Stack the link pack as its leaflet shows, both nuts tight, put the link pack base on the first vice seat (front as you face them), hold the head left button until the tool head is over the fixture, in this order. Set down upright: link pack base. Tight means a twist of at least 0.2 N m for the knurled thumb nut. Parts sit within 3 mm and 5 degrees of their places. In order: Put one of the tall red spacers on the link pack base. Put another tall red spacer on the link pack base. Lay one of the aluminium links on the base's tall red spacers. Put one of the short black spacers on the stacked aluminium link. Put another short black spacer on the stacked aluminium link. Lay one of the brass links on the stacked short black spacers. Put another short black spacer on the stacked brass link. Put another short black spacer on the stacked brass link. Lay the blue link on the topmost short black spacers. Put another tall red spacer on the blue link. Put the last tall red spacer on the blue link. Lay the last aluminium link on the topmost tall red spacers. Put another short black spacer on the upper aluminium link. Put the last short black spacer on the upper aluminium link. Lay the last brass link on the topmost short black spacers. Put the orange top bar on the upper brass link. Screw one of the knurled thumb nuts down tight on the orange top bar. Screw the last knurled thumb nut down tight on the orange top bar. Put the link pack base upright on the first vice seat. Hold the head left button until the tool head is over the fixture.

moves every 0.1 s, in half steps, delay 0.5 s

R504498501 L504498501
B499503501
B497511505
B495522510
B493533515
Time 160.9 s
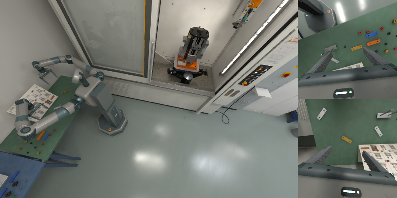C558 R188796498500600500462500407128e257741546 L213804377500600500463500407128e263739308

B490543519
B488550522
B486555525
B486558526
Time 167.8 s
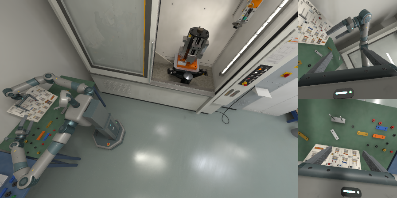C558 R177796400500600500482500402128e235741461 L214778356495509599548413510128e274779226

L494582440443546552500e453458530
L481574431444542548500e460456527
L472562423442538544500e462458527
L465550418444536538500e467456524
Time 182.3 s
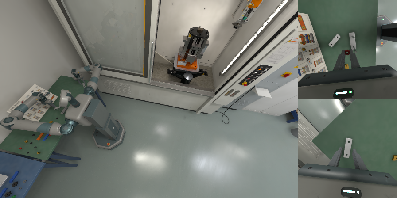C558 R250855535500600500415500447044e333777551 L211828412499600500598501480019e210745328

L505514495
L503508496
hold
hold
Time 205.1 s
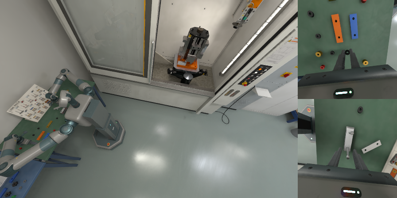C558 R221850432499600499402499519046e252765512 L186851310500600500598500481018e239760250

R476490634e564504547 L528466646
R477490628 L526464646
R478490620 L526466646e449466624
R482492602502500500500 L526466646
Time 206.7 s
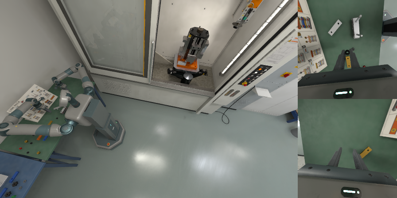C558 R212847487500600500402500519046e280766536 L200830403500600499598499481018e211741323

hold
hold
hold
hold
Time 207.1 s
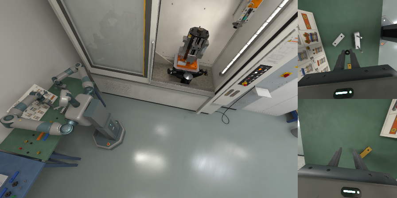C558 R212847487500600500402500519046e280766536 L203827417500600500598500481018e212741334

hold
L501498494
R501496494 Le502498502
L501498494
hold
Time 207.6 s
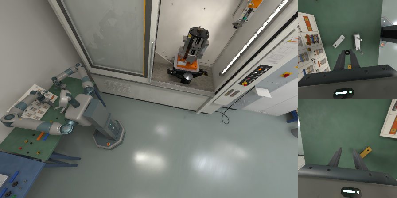C558 R212847487500600500402500519046e280766536 L203827418500600500598500481018e212741335

hold
hold
hold
hold
L514500489
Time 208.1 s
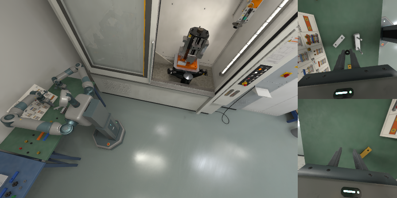C558 R212847486500600500402500519046e280766536 L203827417500600500598500481018e212740334

L531500480
L547500470
L556502464
L558502463
L556506464
L549510469
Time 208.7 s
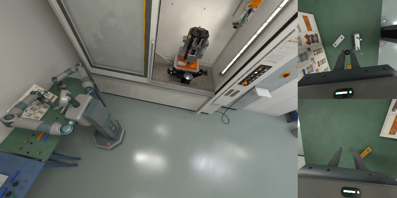C558 R212847486500600500402500519046e280766536 L204827416500600500598500481018e212740333

L539516477
L525520485
L512522490
L505516495
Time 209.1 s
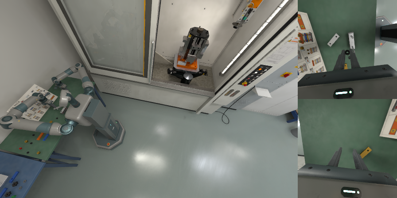C558 R212846486500600500402500519046e280766536 L213828411500600500598500481018e213738329

L503508496
hold
hold
hold
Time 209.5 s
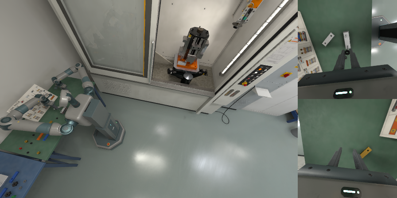C558 R212847486500600500402500519046e280766536 L217831408500600500598500481018e212738327

hold
L500518498e496508507
L500540498
L502564498
L503578496
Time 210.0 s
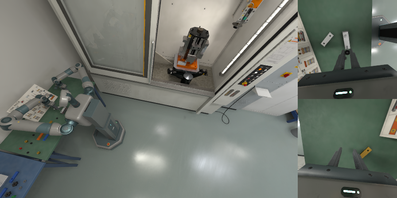C558 R212847486500600500402500519046e280766536 L218832408500600500598500481018e212739327

L503584496
L503578496
L503566496
L502550498500502502521
L502530498
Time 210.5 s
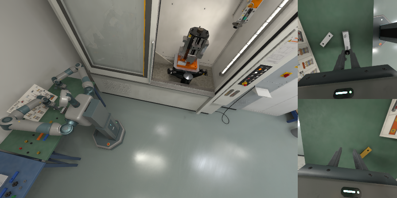C558 R212847486500600500402500519046e280766536 L217839408500600500598500481018e211743329

L502516498
L502504498502500500500
hold
L500498498
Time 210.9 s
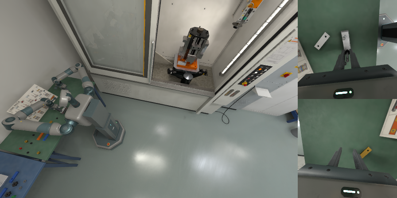C558 R212847486500600500402500519046e280766536 L218851408500600500598500481019e208750331

hold
hold
hold
L498478481e503484482
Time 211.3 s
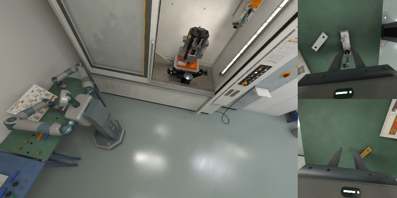C558 R212847486500600500402500519046e280766536 L218854408500600500598500481039e208752331

L492460460
L474460426
L455474397
L431492384
L413504383e510512390
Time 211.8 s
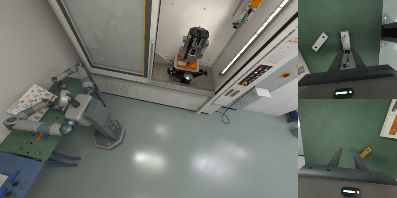C558 R212847486500600500402500519046e280766536 L217854408500600500598500481039e208751330

L400510388e510522400
L393512393e511522413
L390512397
L388514398498500502497
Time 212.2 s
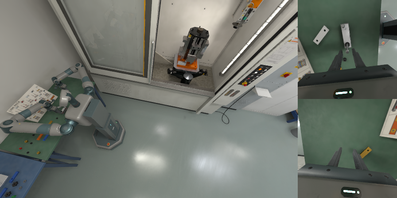C558 R212847486500600500402500519046e280766536 L213849397500600500598501481039e210748315

L388512398
L387512400
L391512401
L396512406
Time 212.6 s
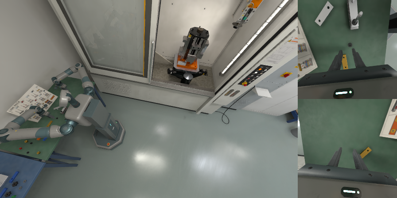C558 R212847486500600500402500519046e280766536 L197850380500600501598500481039e211751300

L410510419
L427508435e500520490
L454504456e498512498
Le497506504
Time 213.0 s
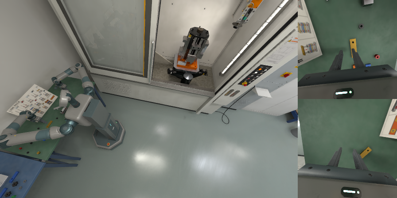C558 R212847486500600500402500519046e280766536 L179852364500600500598500481036e213756290

hold
hold
L500498498
hold
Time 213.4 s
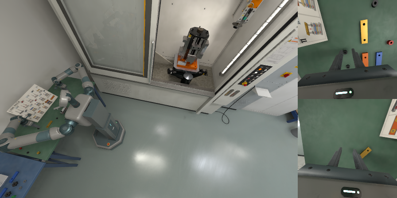C558 R212847486500600500402500519046e280766536 L165854351500600500598500480036e214760287

hold
hold
L502498500
hold
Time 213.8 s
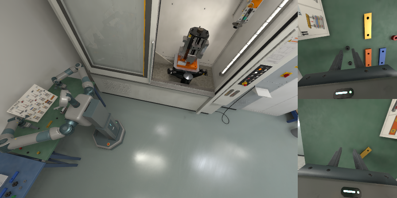C558 R212847486500600500402500519046e280766536 L163854350500600500598500481036e214760286

hold
L505518505
L508536510
L508548510
L505544507
L504530503
hold
R502498498
L502502498502500500476
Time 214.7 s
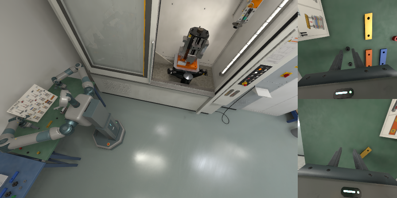C558 R212846486500600500402500519046e280766536 L163858351500600500598500481036e213762288

L502500498
hold
hold
hold
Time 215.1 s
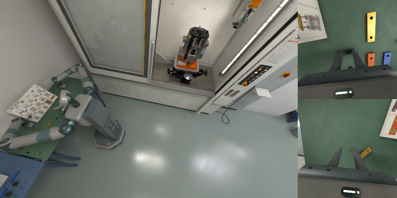C558 R212847486500600500402500519046e280766536 L163863351500600500598500481036e213764288

hold
L505472505500500500490
L511448514
L525428540e500456520
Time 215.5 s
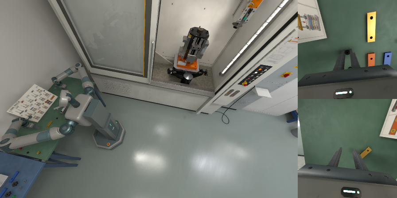C558 R212847486500600500402500519046e280766536 L164863351500600500598500481019e213765288

L542426565
L556430589
L563438602
L569446607
L570448610e489462575
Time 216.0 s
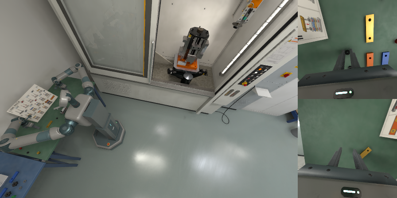C558 R212847486500600500402500519046e280766536 L165857353499600500598501481019e213761288

L570452610e490464582
L570450610e491466586
L570452610500500498500e495468589
L570452610
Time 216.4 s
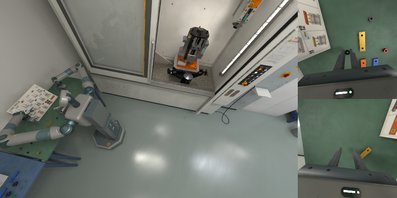C558 R212847486500600500402500519046e280766536 L173847369499600500598501481019e212754296

L570452610
L570452610
L567454605
L564456600
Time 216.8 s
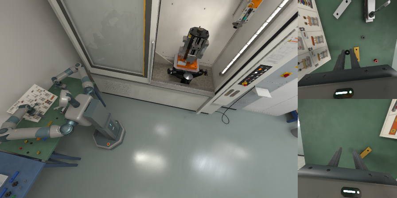C558 R212847486500600500402500519046e280766536 L184839386500600500598500481019e211747309

L555464584
L546470566e510482565
L529480540
L516488522
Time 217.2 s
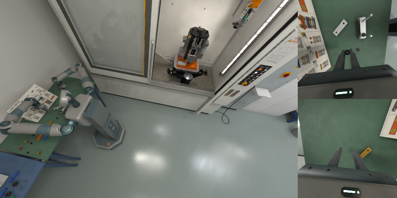C558 R212847486500600500402500519046e280766536 L195832404500600500598500481019e211742324

hold
hold
hold
hold
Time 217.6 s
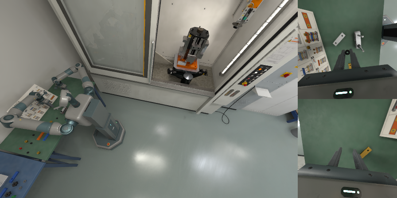C558 R212847486500600500402500519046e280766536 L202827416500600500598500481019e213739334

hold
hold
hold
hold
hold
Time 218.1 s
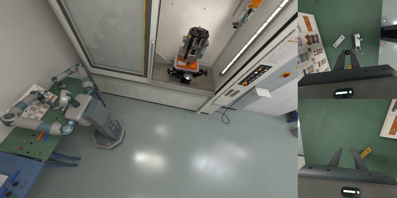C558 R212847486500600500402500519046e280766536 L203827418500600500598500481019e213738335

L501498494
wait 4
L518498503
L537500509
L556500517
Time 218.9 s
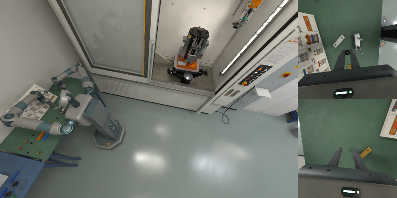C558 R212847486500600500402500519046e280766536 L202827417500600500598500481019e213738335

L565500521
L569502524
L569504522
L560510518
L548516514
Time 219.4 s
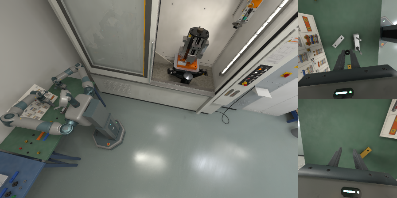C558 R212847486500600500402500519046e280766536 L205827418500600500598500481019e213737336

L531520508
L518522503
L506516499
hold
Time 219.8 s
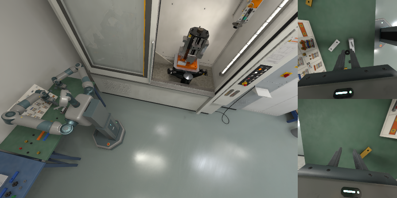C558 R212847486500600500402500519046e280766536 L216828422500600500598500481019e214736341

hold
hold
hold
L502518498
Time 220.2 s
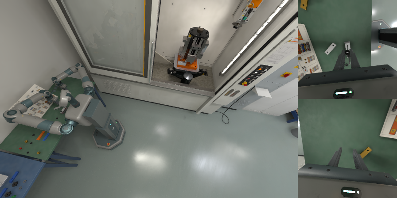C558 R212847486500600500402500519046e280766536 L221831424500600500598500481019e214737343

L502540498e494522511
L502564498e491534516
L502578498
L503582496
L503578496
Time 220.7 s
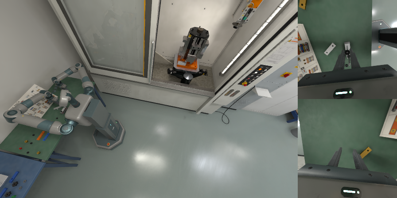C558 R212847486500600500402500519046e280766536 L220832424500600500598500481019e214738343

L501566496
L502550498502498502520
L502532498
hold
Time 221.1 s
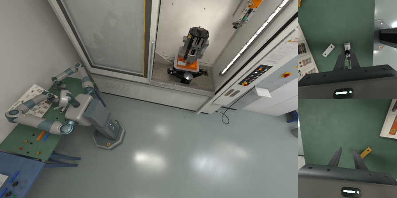C558 R212847486500600500402500519046e280766536 L220842424500600500598500481019e212743346

L502504498500500500500
hold
L501498496
hold
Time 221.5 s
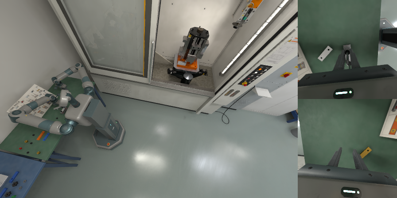C558 R212847486500600500402500519046e280766536 L220852424500600500598500481039e211749347

hold
L498478481
R502498492 L494462460
R496500467 L487460422
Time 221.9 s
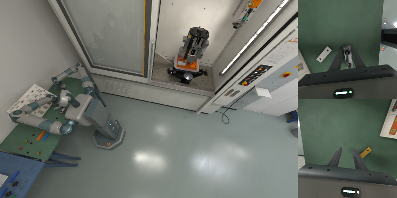C558 R212847486500600500402500519046e280766536 L221854424500600500598500481039e211749348

R491500433 L481472390e494474395
R482504396 L473486366e495480373
R477506371 L469492355e498488363
R475508357 L464498352e503496360
R476508351 L460500353e509504359
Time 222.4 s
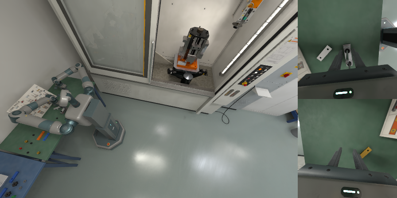C558 R212847486500600500402500519046e279766535 L220850421500600500598500481039e211746342

R477506349 L455502357e515508360
R475506348 L453504358498500500497e521514363
R475506346 L451506358e528514369
R475508348 L451508358
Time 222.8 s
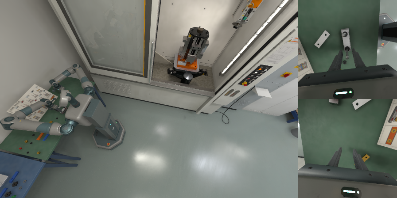C558 R209848470500600500402500519046e267765527 L215848401500600501598500481039e211744321

R475508348 L449508357
R475508348e424506381 L448508359
R475508348e428506372 L448506359
R475508348 L448506359e552544380
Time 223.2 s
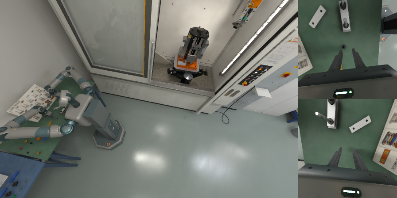C558 R205849447500600500402500519046e252765512 L208849378500600500598500481036e214745298

R477508349 L448506359e552552390
R477508349 L448508359e555548399
R476508351 L448508359e554536415
R476508353 L450508360e554530423
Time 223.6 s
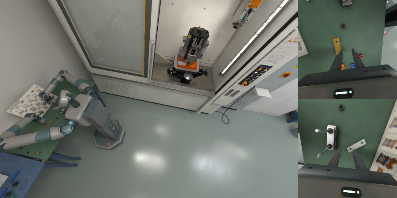C558 R201851423500600500402500519046e239766493 L200850355500600500598500481036e221748278

R475508357 L450506362
R478506363 L450506362e549544436
R481506380 L448506361
R486504404 L448506361
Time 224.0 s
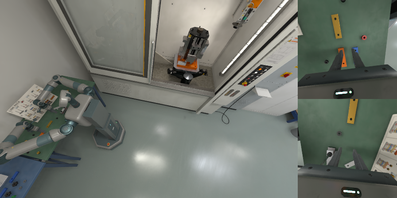C558 R196852398501600501402500519046e231767471 L191851333500600501598500481036e230755260

R492502439 L449506364
L454506371
R500498490 L459502390
L468502412
